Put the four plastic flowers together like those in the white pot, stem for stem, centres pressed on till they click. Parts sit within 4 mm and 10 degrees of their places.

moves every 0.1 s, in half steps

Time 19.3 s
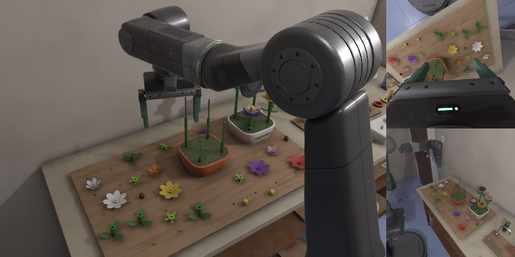C537 R489620413500600500402500482110e538543336

R502498498
B505500500
B518500500
B534500500
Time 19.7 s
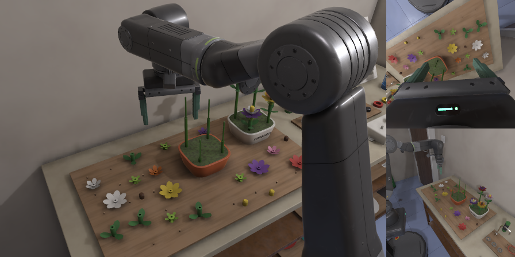C537 R489619417500600500402500482110e537543339

B546500500
B549500500
B544500500
B532500500
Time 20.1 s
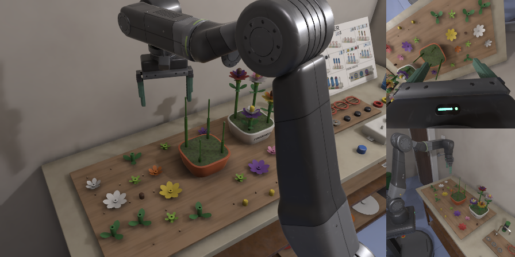C537 R484620438500600499402500482110e533543359

B516500500
hold
hold
hold
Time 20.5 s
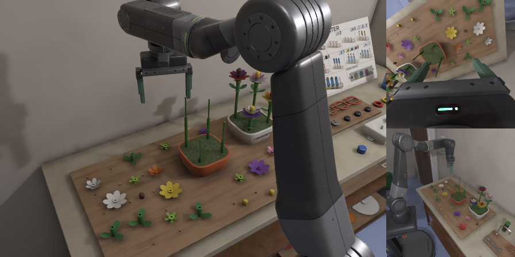C537 R484619439500600500402500482110e533542362

hold
hold
hold
hold
